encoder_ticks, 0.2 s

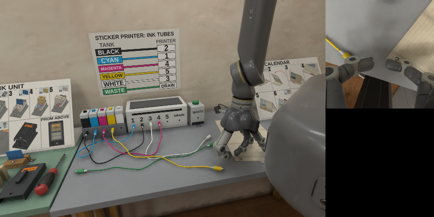R joints 45 43 7 139 41 0 28, 324 -173 25, 3 8 -100, -32 -94 -9, 19, tips 0 -22 158, 30 124 157, 0 20 160, -30 125 157. Torso joints 833. Base. Camera 122 332 405, 67 -64 -36, -71 -71 -6
2558,2542,2129,3624,2514,2046,2370,19,0,-22,158,30,124,157,0,20,160,-30,125,157,833,0,0,2048

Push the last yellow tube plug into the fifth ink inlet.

2577,2566,2147,3618,2516,2021,2373,19,0,-22,158,30,124,158,0,20,160,-30,125,157,833,0,0,2048
